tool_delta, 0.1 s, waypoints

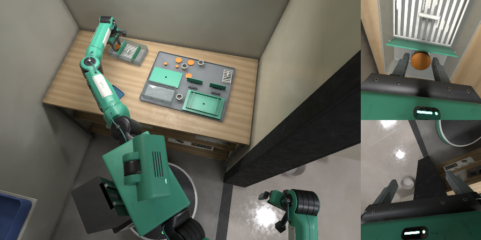R 363 922 25, 0 100 0, -90 0 44, 110. L -448 1172 1043, 1 100 1, -37 1 -93, 51. Base. Camera 2014, -1 92 39, 100 1 0

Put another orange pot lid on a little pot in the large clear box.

R500499500500500500500 L501500481499499500501 B500500500
